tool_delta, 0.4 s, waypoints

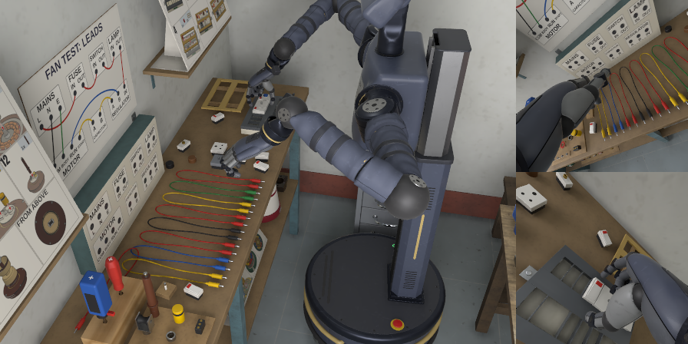R -23 1070 1735, 12 99 -2, -98 12 15, 40, tips 15 11 125, 17 89 126, 6 44 74, -10 40 66, -22 39 60. L -48 878 1093, 0 100 0, 99 0 -16, 0, tips 64 -96 80, 23 -80 105, 5 -84 111, -13 -78 106, -31 -69 91. Base. Camera 1947, -2 63 78, 100 3 0

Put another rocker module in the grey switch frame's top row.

R511586488494497445498t500500500i498495499m499500500r500500500l500500500 L500500500t501500499i500499501m500500500r500500500 B500500500
